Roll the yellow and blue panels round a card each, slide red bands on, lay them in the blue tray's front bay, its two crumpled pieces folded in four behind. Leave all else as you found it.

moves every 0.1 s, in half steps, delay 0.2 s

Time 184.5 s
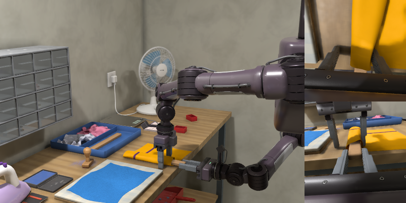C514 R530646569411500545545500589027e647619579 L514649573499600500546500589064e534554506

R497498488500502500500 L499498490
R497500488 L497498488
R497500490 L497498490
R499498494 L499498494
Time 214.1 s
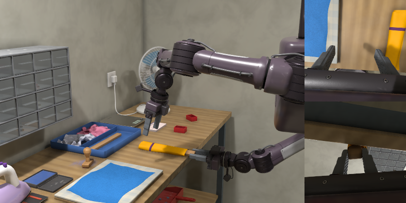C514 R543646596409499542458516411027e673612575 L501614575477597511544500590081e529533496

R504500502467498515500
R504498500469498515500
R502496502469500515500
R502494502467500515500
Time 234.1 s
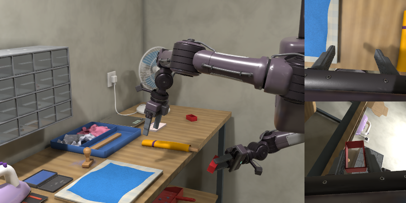C514 R561644555412506452515409461038e684605564 L501614575476597511544500590081e529533496

R512504471450490480500
R507502483469494489500
R503500494
hold
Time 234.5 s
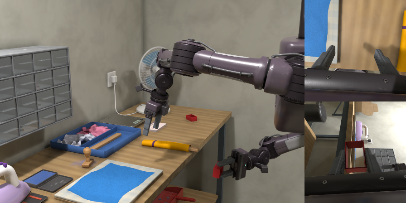C514 R563645548416500446501400498038e682607563 L501614575477597511544500590081e529533496

hold
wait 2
R500502498
hold
hold
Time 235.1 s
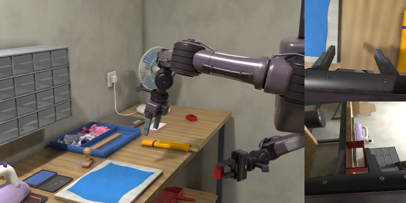C514 R563645548416499446501400500038e682607563 L501614575477597511544500590081e529533496

hold
B501497500
B506488500
B513476500
B519464501
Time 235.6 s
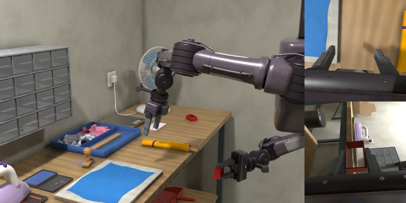C514 R563645548416499446501400500038e682607565 L501614575477597512544500590081e529533498

B523454501
R503500508 B526448501
B527446500
B527448500
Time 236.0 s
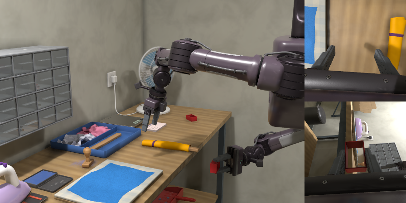C514 R561645568416499445501400500038e680607586 L499615594477597511544500590081e528534519

B524453501
B521460501
B516469500
B510481500
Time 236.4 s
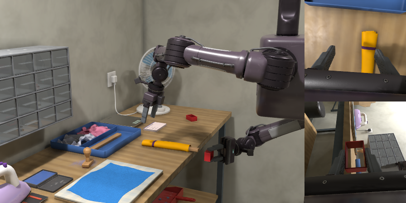C514 R560645593416499445501400500038e678607610 L497615620476597511544500590081e525533542

hold
hold
hold
hold
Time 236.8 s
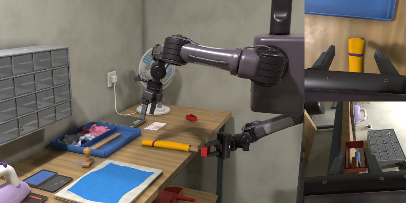C514 R559645601416499445501400500038e678607615 L496614627476597511544500590081e525533547

hold
hold
hold
hold
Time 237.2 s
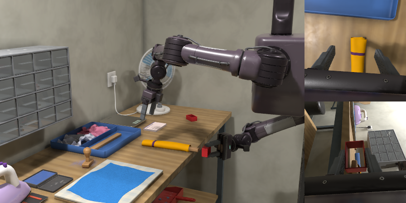C514 R559645600416499445501400500038e677607615 L496614626477597511543500590081e525534548

hold
hold
R500500500 L504508498
R496500502 L506520499500498498500e505500512
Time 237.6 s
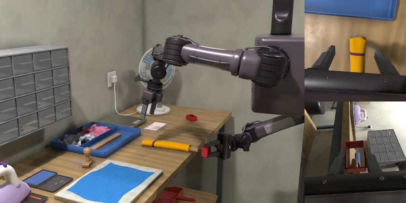C514 R559645600416499445501400500038e677607615 L496614627476597511543500590081e525533548

R492500503 L510536499498498496500e507502515
R490500505500498498500 L514550499498498494500
R485500507 L518564498497496492500
R481500510 L518570496498494494500
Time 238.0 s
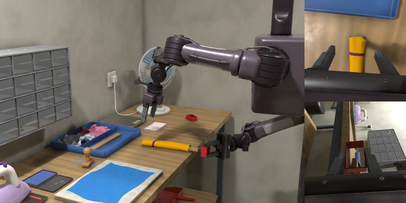C514 R558645601416499445501400500038e676608616 L498620627478597510543500590081e526535550

R479500510 L518572498498496494500
R481500508 L514570497498498494495
R482500506 L510566497
R486500505 L504558498500498500494
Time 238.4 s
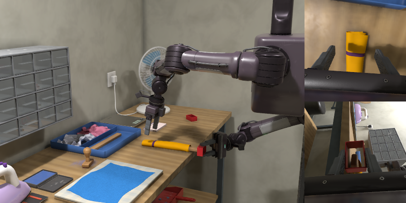C514 R553646603417500444500400500038e672610618 L501636627483598507540500592081e527545554

R492498503 L502542498
R496498500 L502524498
L502508498
hold
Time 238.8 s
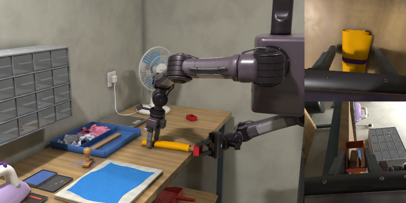C514 R550646604417500444500400500038e670611619 L502648627484599506539500592075e529551556

L500498496
hold
hold
L502498498
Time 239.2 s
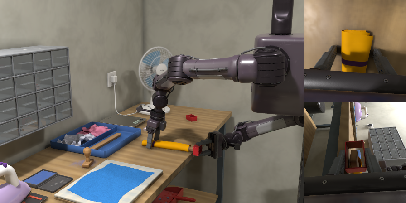C514 R550646604417500444500400500038e670611619 L502648627484599506539500592075e529551556

hold
hold
L502498498502500500497
hold
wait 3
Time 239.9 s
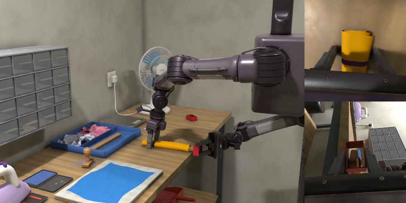C514 R550646604417500444500400500038e670611619 L502648627484598507539500592075e528551556

L502498498500500500497
hold
L502498496500502500497
hold
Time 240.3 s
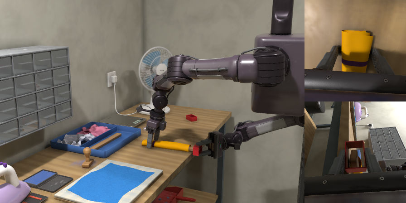C514 R550646604417500444500400500038e670611619 L502648627484598507539500592069e528551556

L500498498500500500497
hold
L502500498500500500497
hold
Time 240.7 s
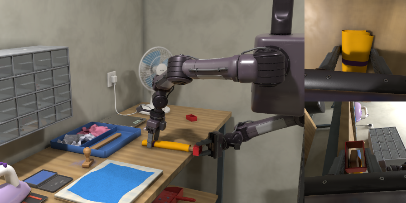C514 R550646604417500444500400500038e670611619 L502648627484599507539500592063e529551556

L502498496500500500497
hold
L500498498500500500497
hold
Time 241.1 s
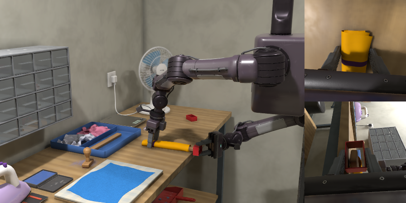C514 R550646604417500444500400500038e670611619 L502648627484599507539500592057e528551556

L502498498500500500497
hold
L502498498500500502497
hold
